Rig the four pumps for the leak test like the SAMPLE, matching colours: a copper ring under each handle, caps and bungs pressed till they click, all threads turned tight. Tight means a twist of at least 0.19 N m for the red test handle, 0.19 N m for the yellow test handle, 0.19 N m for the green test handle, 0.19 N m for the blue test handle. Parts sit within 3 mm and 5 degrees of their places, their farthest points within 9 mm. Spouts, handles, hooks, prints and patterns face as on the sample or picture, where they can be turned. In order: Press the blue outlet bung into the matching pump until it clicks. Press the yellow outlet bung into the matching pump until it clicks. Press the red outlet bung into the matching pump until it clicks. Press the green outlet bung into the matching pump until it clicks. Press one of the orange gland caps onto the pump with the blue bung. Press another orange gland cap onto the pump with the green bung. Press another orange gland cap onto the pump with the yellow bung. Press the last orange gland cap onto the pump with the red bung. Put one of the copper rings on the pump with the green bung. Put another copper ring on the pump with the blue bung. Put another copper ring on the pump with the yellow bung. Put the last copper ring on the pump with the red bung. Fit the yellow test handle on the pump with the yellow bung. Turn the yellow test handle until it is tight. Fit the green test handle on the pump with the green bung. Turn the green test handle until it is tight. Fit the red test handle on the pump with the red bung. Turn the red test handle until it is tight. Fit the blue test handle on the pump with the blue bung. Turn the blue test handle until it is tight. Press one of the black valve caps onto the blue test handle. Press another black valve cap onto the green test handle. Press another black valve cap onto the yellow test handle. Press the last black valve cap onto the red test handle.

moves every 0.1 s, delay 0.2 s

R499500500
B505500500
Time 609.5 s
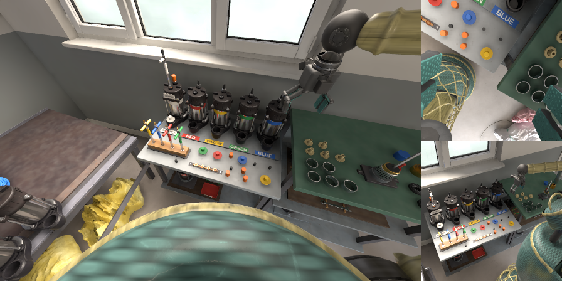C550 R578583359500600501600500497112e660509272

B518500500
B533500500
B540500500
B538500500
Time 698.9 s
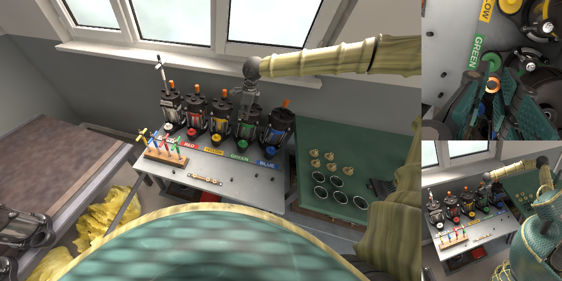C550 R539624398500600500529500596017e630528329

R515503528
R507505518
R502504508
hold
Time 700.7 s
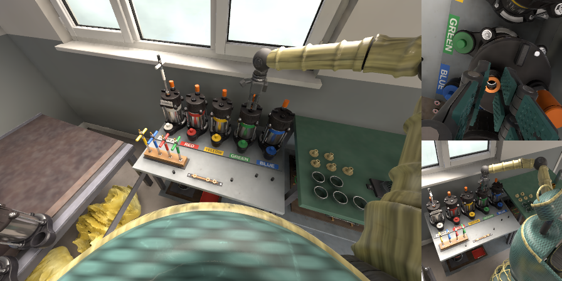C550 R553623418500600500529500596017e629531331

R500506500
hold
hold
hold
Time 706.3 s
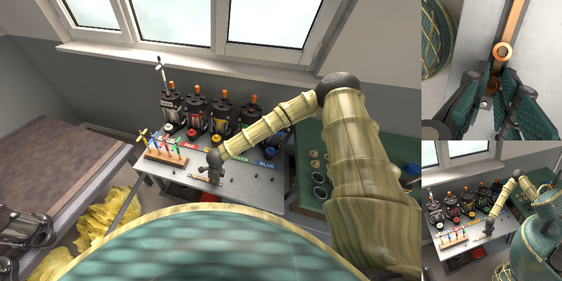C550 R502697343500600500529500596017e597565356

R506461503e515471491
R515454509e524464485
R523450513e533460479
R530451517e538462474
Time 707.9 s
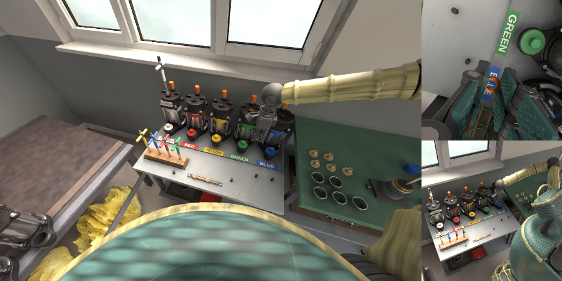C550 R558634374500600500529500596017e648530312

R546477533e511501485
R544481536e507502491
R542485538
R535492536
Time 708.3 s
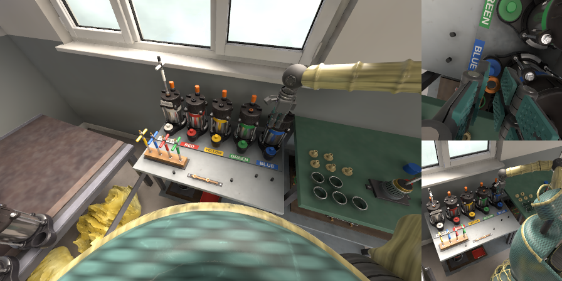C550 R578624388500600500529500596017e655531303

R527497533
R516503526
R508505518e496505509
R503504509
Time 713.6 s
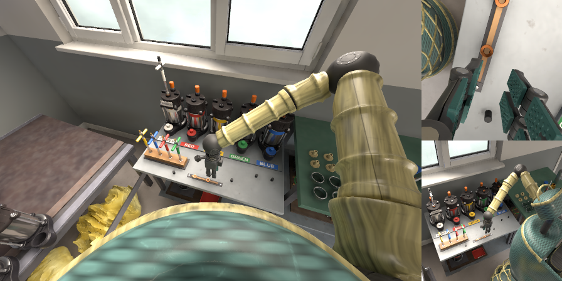C550 R498681347500600500529500596034e595552355

R498509500
R499503500
hold
hold
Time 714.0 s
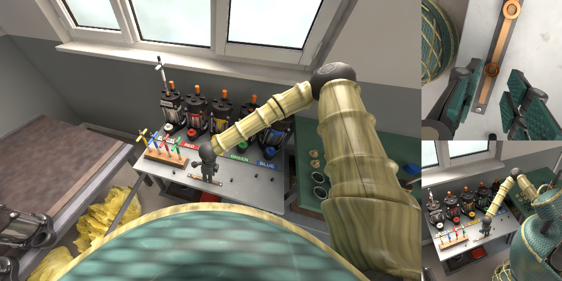C550 R494689346500600500529500596034e590559358

R497507500
R495514500
R496517500
R498516500e496514502
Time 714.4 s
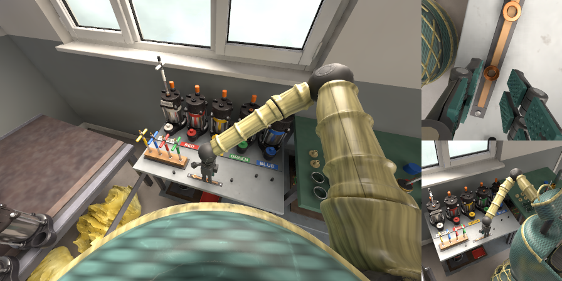C550 R493691346500600500529500596034e589560358

R500509499e499509501
R500503500e500504500
hold
hold
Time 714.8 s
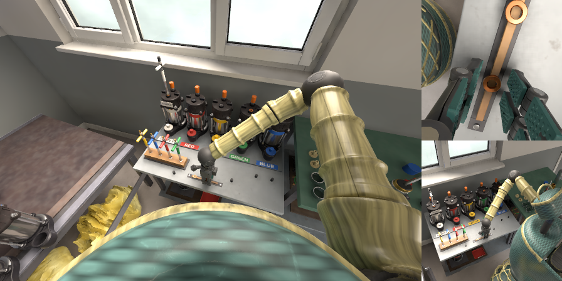C550 R493697346500600500529500596034e587565359

hold
hold
R500500499500500500480
hold
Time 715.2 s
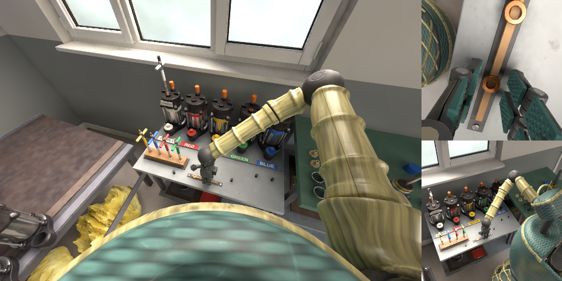C550 R493697346500600500529500596034e587565359

R500500500
hold
hold
hold
R500491500
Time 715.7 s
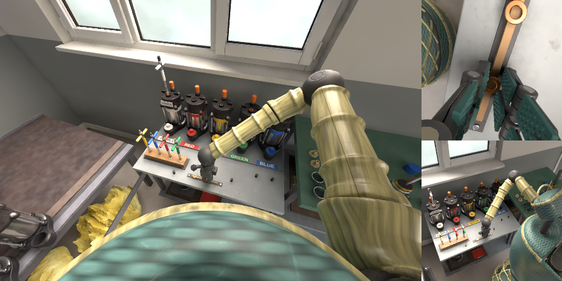C550 R493697346500600500529500596017e587565359

R500481500
R500468503e508476496
R501457507e513471493
R503448516e515463490
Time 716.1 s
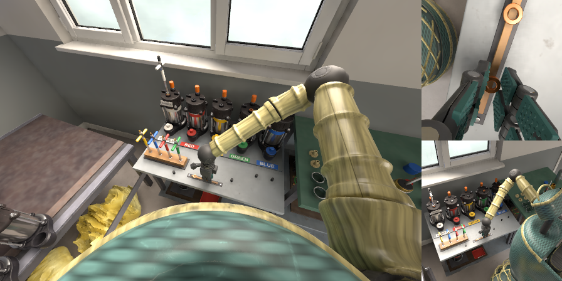C550 R493693346500600500529500596017e588561359

R504445523e516461488
R506446532e519465486
R507449538e519471486
R509453543e517476487
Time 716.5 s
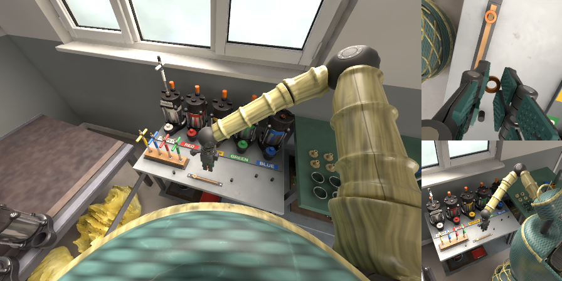C550 R494669354500600500529500596017e594547355

R508456545e514480489
R509458548e512485490
R509460549e508487492
R510462550e505490494
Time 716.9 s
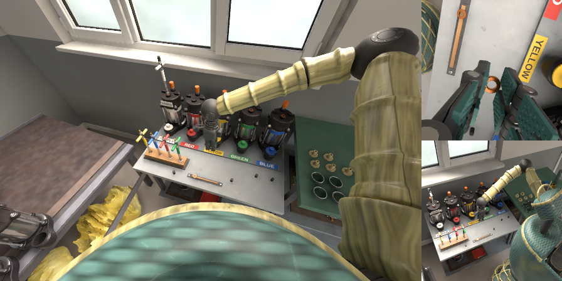C550 R498649372500600500529500596017e602536349

R510464552e503492496
R511466553e499495499
R511469554e496497501
R512474555e491500504
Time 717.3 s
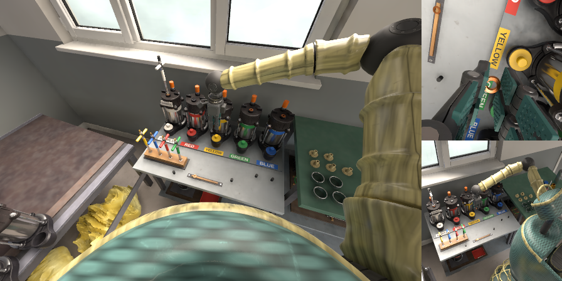C550 R503632394500600500529501596017e605531346

R512479556e489503506
R512487552e488508508
R511496544e488510508
R509503532
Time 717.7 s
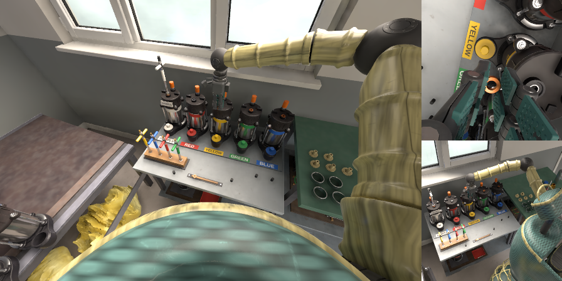C550 R507622416500600499529501596017e602532348

R505505520
R502504509
hold
hold
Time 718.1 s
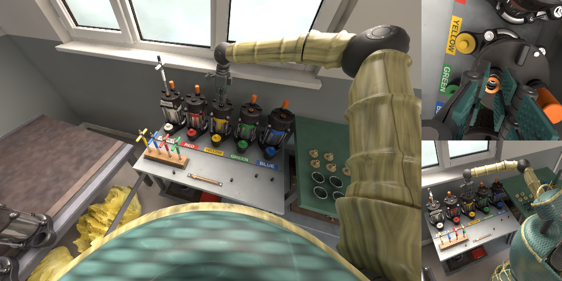C550 R511622430500600499529501596017e597535350

hold
R501505500
R502509500
R503510500
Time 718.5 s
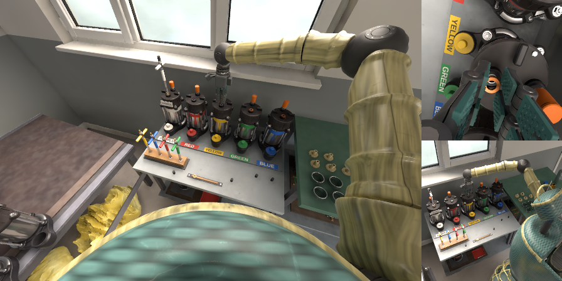C550 R512622431500600500529500596017e597535351

R502509500
R501507499
R500506499
hold
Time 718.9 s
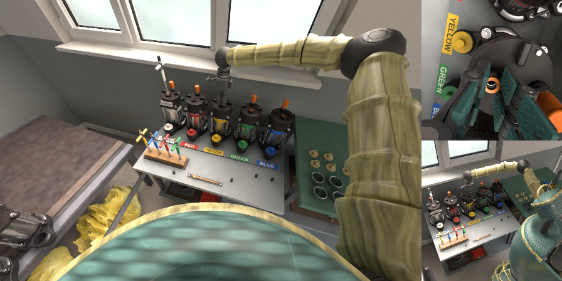C550 R512626431500600500529500596017e597537351

hold
R499500500500500500511
hold
hold
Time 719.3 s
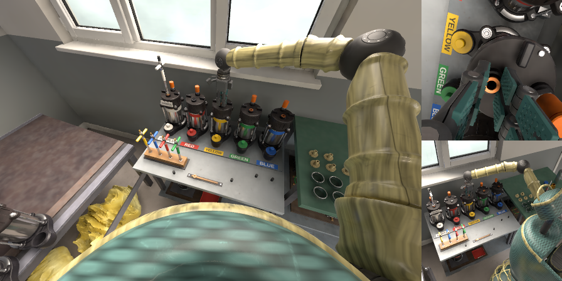C550 R513628431500600500529500596017e597537351

hold
R500500500
R500500500
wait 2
R499494498e503500499
R498488494500500500506
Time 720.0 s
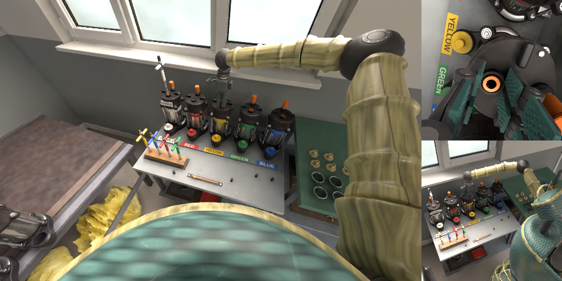C550 R513628431500600500529500596028e597537351

R494488483
R489493470
R484503459e508492494
R480511452e506496496
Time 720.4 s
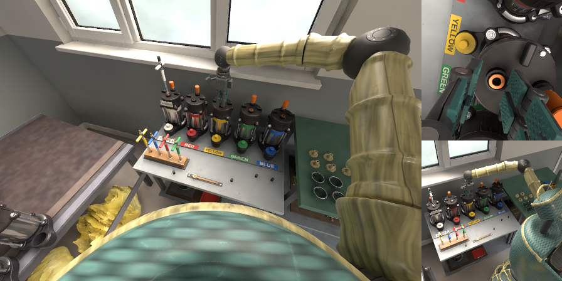C550 R511625427500600500529500596034e599535350

R478521449e503498498
R477527450e498500501
R476531451e493504504
R476533453e488507507
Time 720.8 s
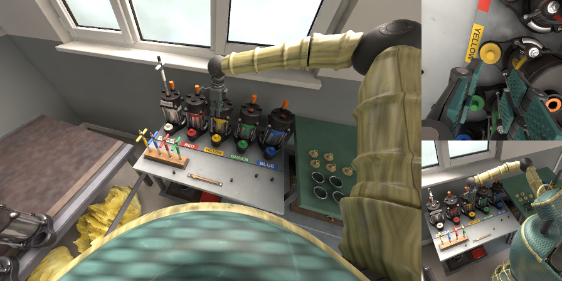C550 R503629408500600501529499596034e601532348

R478535455e487509508
R478537456e485510509
R478539456e480514511
R479539457e479514511
